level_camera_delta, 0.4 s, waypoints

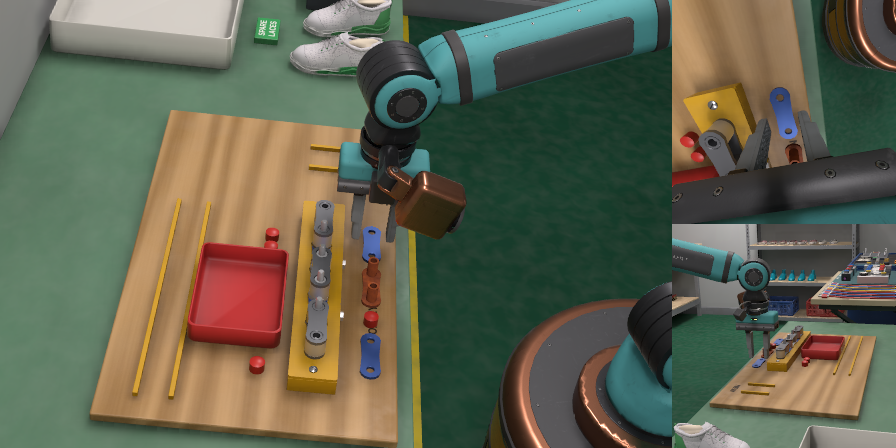R 144 927 1128, 0 100 0, 100 0 -3, 34. Camera 972, 6 63 77, 99 -10 0

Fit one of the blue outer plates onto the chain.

R501517502500500500500
